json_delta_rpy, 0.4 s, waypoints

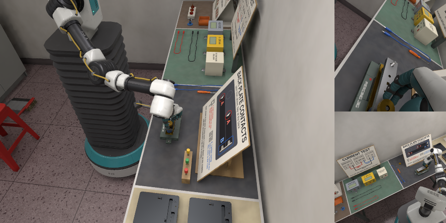R 488 -437 92, 0 0 -100, 17 99 0, 26, tips 15 26 125, 24 67 125, 6 67 125, -10 40 66, -22 39 60. Base. Camera 624 -1134 877, -14 69 -71, 99 15 -5

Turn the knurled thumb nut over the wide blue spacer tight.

{"arm": {"position": {"x": -1.6, "y": -1.1, "z": -0.1}, "rotation": {"roll": -0.4, "pitch": 0.0, "yaw": -34.7}, "grip": 0.08, "thumb": {"thumb_x": 1.8, "thumb_y": 14.9, "thumb_z": -4.1}, "index": {"index_x": -0.9, "index_y": -6.2, "index_z": -1.8}, "middle": {"middle_x": 0.1, "middle_y": -6.7, "middle_z": -2.9}, "ring": {"ring_x": 0.0, "ring_y": 0.0, "ring_z": -3.0}, "little": {"little_x": 1.0, "little_y": 0.0, "little_z": -3.1}}}
